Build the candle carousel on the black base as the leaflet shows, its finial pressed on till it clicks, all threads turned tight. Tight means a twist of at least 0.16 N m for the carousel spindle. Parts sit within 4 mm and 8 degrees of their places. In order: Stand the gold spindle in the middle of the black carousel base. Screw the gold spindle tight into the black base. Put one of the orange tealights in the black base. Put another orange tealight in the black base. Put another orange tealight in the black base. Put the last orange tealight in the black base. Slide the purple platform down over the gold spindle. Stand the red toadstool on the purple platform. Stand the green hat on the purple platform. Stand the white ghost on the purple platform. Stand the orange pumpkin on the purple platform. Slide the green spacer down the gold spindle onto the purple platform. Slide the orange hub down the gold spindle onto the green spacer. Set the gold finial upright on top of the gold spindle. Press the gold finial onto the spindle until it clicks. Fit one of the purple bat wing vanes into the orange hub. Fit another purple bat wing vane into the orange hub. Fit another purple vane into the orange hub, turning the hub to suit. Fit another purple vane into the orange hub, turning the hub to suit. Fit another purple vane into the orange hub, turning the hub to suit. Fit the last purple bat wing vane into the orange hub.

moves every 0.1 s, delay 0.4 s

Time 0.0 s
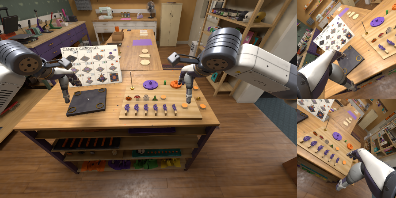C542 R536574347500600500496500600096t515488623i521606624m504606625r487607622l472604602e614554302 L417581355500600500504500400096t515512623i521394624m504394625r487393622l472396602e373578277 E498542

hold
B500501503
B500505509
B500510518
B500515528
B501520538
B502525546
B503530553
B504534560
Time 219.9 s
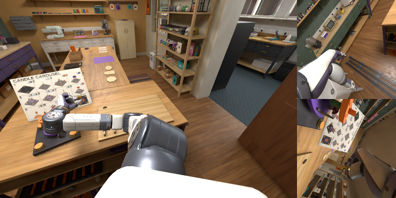C537 R394604383539518590409493541003t516535624i516561625m507545563r490542556l478541551e475611347 L362583175500600500599500484096t515512623i521394624m504394625r487393622l472396602e430580116 E419537

R448507480503498498500
R463510486501499499500
R478512492
R490511497
R496507499
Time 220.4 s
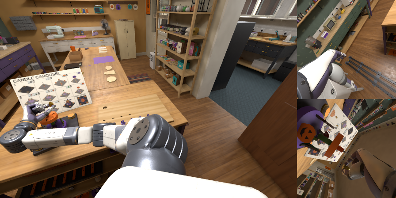C537 R363605371538502593408495538003t516535624i516561625m507545563r490542556l478541551e448606328 L362583175500600500599500484096t515512623i521394624m504394625r487393622l472396602e430580117 E419537

hold
hold
hold
Rt500517494r499501499
hold
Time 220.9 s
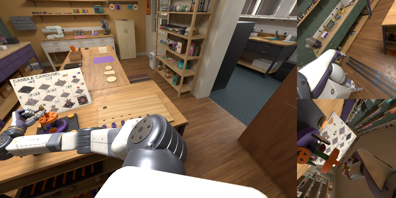C537 R356608369537502593407495537003t516535624i516561625m507545563r490542556l478541551e442604322 L362583175500600500599500484096t515512623i521394624m504394625r487393622l472396602e430580116 E419537

R500502500499500500500
R500504500498500500500
R500506500498500500500
R500506500
R500506500
R500505499
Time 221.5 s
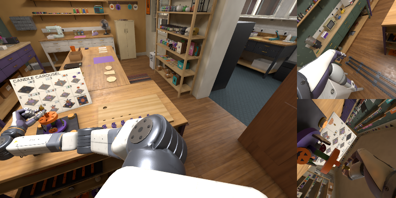C537 R356609369537503593407495537003t514535624i515561625m507545563r490543556l478542551e442604322 L362583175500600500599500484096t515512623i521394624m504394625r487393622l472396602e430580116 E419537

R500504499
R500503500
R500502500
hold
Rt503516494
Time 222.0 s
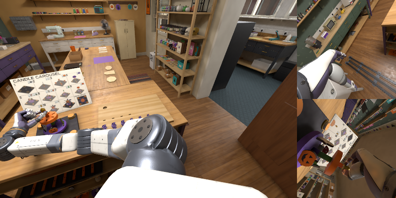C537 R356612369537504593407496537003t514535624i515561625m507545563r490543556l478542551e442605321 L362583175500600500599500484096t515512623i521394624m504394625r487393622l472396602e430580116 E419537

hold
hold
R500499500500500501500
R500498500499500503500
R500500500
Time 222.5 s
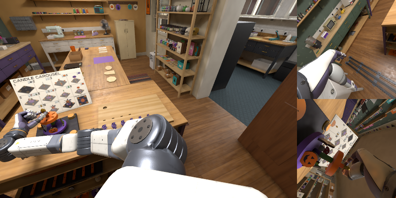C537 R356613369537504593407496537003t515535624i515561625m507545563r490543556l478542551e442605321 L362583175500600500599500484096t515512623i521394624m504394625r487393622l472396602e430580116 E419537

R500502500
hold
hold
hold
Rt501512496i502488496
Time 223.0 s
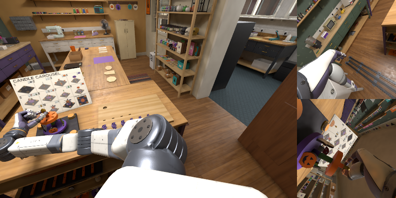C537 R356613369537506593407494537003t515535624i515561625m507545563r490543556l478542551e442605321 L362583175500600500599500484096t515512623i521394624m504394625r487393622l472396602e430580116 E419537

Rt501504499i501496499
Rt500499500i500501500
Rt501497500i500503500
Rt501495500i500505500
Rt501492500i500506500m500498503r500498504l500499504
Rt500494500i500503500m500499506r500499504l500499503
Rm499499509r500498507l501498506
R500498499l500500503
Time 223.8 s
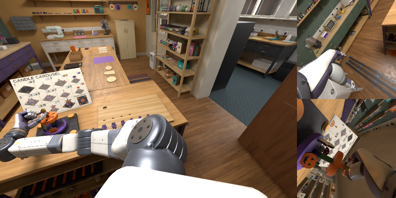C537 R356613369537506593407494537007t515532624i515564625m507545563r490543556l478542551e442605321 L362583175500600500599500484096t515512623i521394624m504394625r487393622l472396602e430580116 E419537

R497492493m500500502r500500504l500500503
R495485488499500500500m500500502r500500502l500500502
R495480487493500503500m500500502r500500502
R497480493486501507500
R500484499479502511500r500500501l501500501e497492505
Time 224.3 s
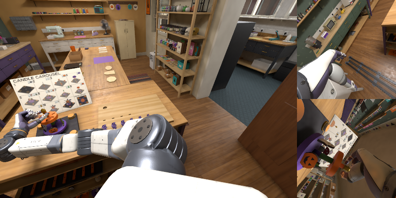C537 R356613368537506593407494537014t515526624i516568625m506543572r490540563l478540557e442605321 L362583175500600500599500484096t515512623i521394624m504394625r487393622l472396602e430580116 E419537

R501488503474502514500
R502490506471501515500r500500501
R502492506471501515500
R503493506471501514500l500499501
R503493506471502514500
